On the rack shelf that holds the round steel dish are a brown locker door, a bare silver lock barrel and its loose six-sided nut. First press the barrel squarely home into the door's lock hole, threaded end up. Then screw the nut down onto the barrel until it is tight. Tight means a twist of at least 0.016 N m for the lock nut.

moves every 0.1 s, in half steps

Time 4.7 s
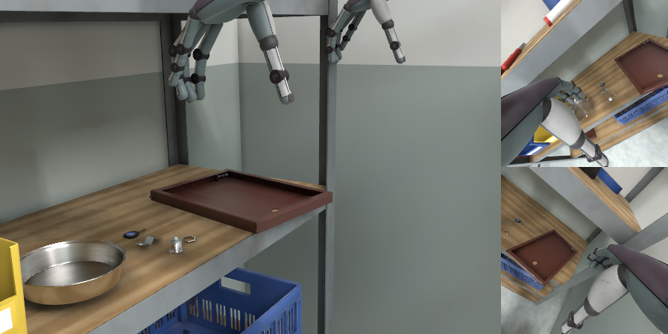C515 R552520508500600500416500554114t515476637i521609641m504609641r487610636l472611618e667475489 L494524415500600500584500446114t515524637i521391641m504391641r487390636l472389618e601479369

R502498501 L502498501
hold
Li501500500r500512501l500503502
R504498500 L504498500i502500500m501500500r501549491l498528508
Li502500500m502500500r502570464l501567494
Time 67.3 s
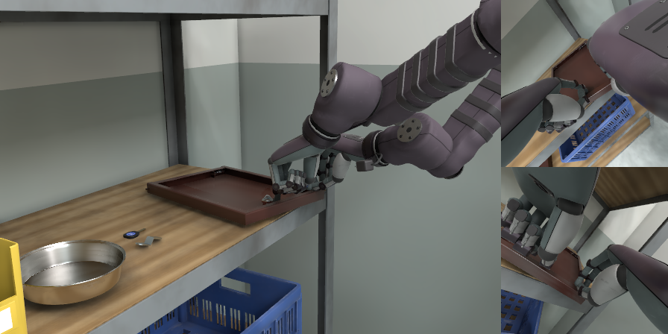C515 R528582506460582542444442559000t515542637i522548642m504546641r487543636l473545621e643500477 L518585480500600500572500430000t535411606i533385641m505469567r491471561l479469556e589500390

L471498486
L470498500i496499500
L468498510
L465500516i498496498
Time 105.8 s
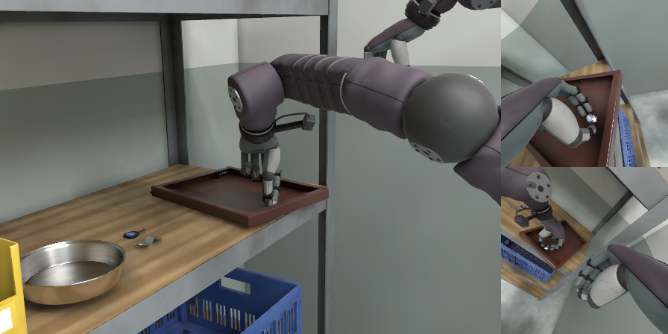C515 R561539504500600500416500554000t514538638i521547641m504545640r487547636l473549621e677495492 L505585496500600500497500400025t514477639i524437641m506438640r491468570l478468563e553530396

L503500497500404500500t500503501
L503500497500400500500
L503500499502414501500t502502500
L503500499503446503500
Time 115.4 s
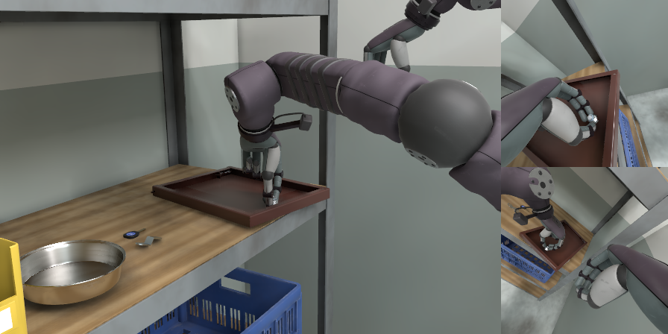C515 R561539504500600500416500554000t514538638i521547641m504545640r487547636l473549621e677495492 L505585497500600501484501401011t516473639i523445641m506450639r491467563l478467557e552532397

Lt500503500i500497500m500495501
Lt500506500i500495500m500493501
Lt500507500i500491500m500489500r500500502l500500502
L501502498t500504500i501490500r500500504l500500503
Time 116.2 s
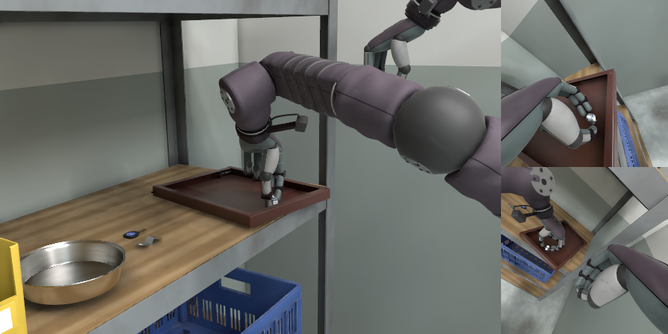C515 R561539504500600500416500554000t514538638i521547641m504545640r487547636l473549621e677495492 L505585497501600500477500403029t516479639i524435640m506436640r491468570l478468562e551534398

hold
Lt498503501
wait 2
L501492498
L501482498
L505464498
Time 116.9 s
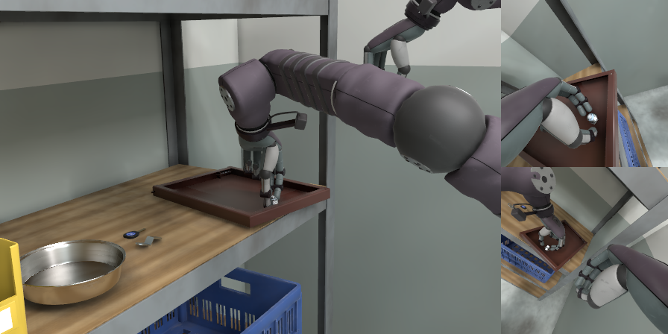C515 R561539504500600500416500554000t514538638i521547641m504545640r487547636l473549621e677495492 L505584496501600500477500403031t514481640i524436640m506436640r491468570l478468562e551534398

L510448496499498502500t500502499i500498500m500497500
L522442488499488502500t501513499i500486500m500485500
L540446477500474500500t501514500i500485500m500485500
L555460466500464500500i500490500
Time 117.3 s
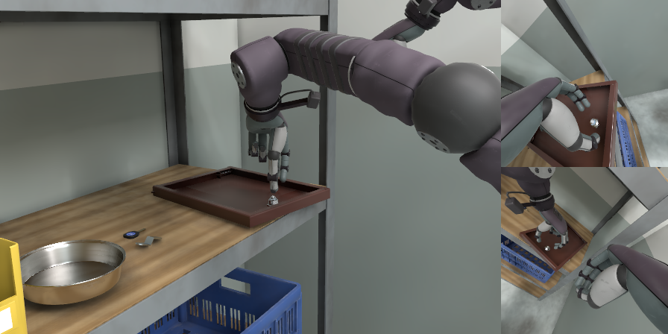C515 R561539504500600500416500554000t514538638i521547641m504545640r487547636l473549621e677495492 L509574494500600500487500401057t515494640i524422640m506422640r491468570l478468562e555527395

L564472461500458500500t500503500
L567482458500458500500
L569486459500458500500
L570490457500458500500
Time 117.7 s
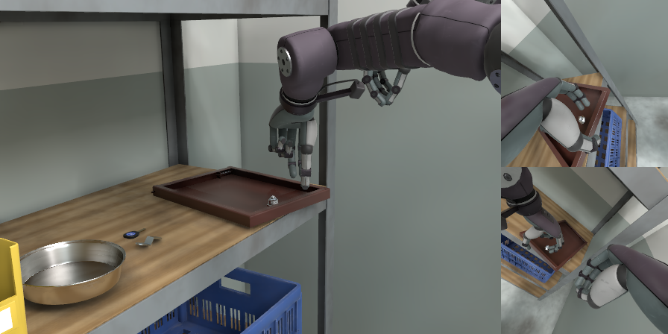C515 R561539504500600500416500554000t514538638i521547641m504545640r487547636l473549621e677495492 L521571486500600500513500401060t515495640i524421640m506421640r491468570l478468562e570513384

L570490457500458500500
L562492461500462500500
L552492468500470500500
L535496478500480500500
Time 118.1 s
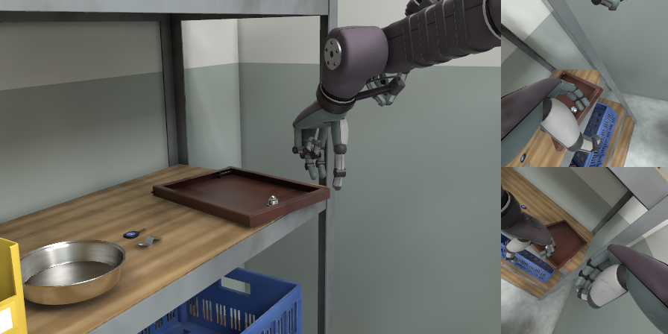C515 R561539504500600500416500554000t514538638i521547641m504545640r487547636l473549621e677495492 L531570480500600500535500406060t515495640i524421640m506421640r491468570l478468562e586503378

hold
hold
hold
L502498501500500500500
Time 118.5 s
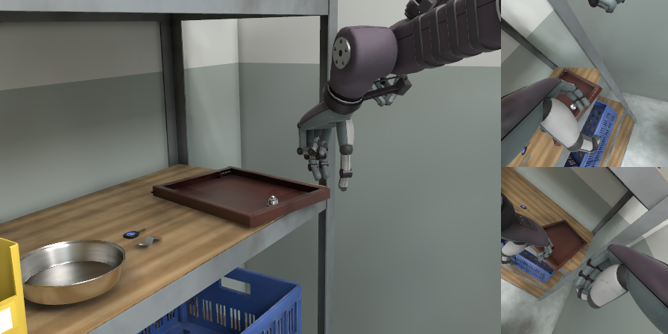C515 R561539504500600500416500554000t514538638i521547641m504545640r487547636l473549621e677495492 L532570479500600500537500407060t515495640i524421640m506421640r491468570l478468562e590501377

hold
hold
L503498499
hold
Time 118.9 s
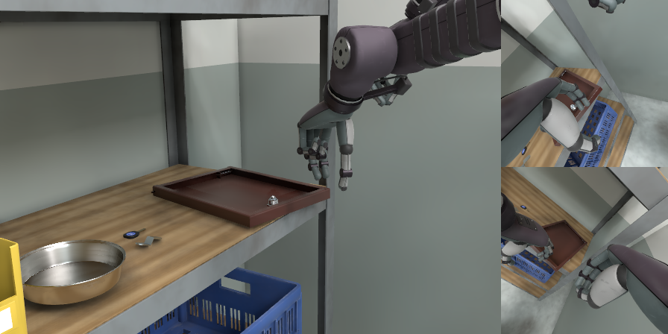C515 R561539504500600500416500554000t514538638i521547641m504545640r487547636l473549621e677495492 L532570479500600500538500407060t515495640i524421640m506421640r491468570l478468562e590501377

hold
hold
hold
hold
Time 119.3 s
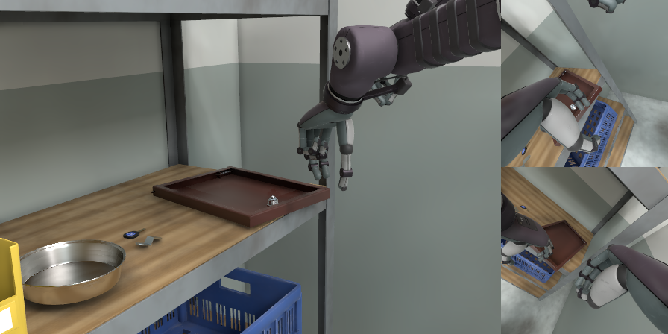C515 R561539504500600500416500554000t514538638i521547641m504545640r487547636l473549621e677495492 L532570479500600500538500407060t515495640i524421640m506421640r491468570l478468562e590501377

done
